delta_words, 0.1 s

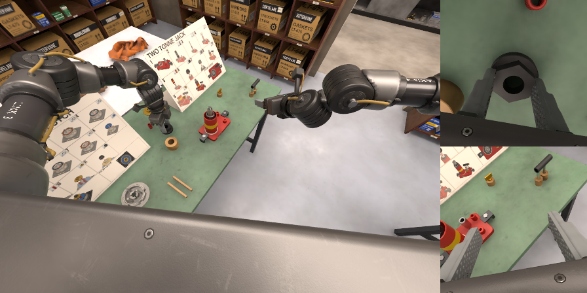R 176 431 451, -24 59 78, 96 0 29, 78. L -263 642 492, 0 100 0, 14 0 99, 42. Base. Camera 670, 0 86 51, 100 0 0

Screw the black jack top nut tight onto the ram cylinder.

R right 0 L right 1 up 23 tipaway 0 close 10 B500500500
